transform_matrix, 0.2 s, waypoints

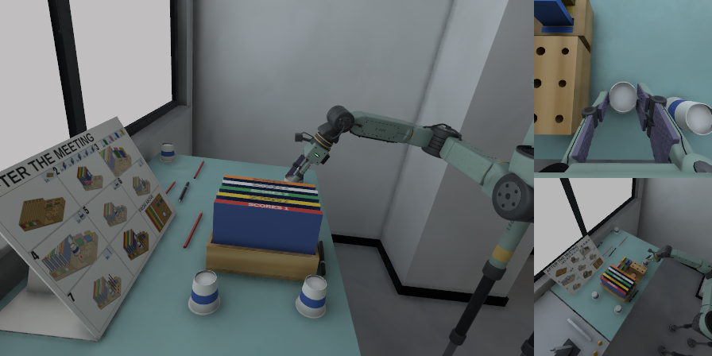R 750 -288 844, 47 2 -88, 3 -100 0, 42. Base. Camera 813 675 1269, 2 -91 -41, -99 -7 10
matrix: 0.883 0.030 0.469 0.750 0.026 -1.000 0.016 -0.288 0.469 -0.002 -0.883 0.844; gripper: 0.042
base: 0.000 0.000 0.000

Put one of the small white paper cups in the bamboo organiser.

matrix: 0.880 0.030 0.474 0.751 0.029 -1.000 0.010 -0.284 0.474 0.005 -0.880 0.874; gripper: 0.041
base: -0.001 0.000 0.000
